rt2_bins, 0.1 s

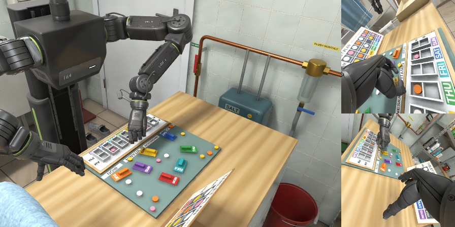R 465 -344 160, 0 0 -100, 50 87 0, 81, tips 13 -10 103, 18 89 104, 3 90 105, -11 90 102, -24 88 86. L 427 -32 48, 0 0 -100, -55 83 0, 10, tips 14 -24 91, 15 -55 92, 6 -37 61, -8 -35 53, -18 -33 49. Base. Camera 967 -589 699, -47 68 -57, 80 60 5

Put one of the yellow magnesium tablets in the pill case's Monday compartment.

0 128 128 128 128 128 128 0 128 128 128 128 128 128 128 128 128 128 128 128 128 128 128 136 144 128 128 128 124 224 128 128 128 128 128 128 128 128 128 128 128 128 128 128 128 128 128 128
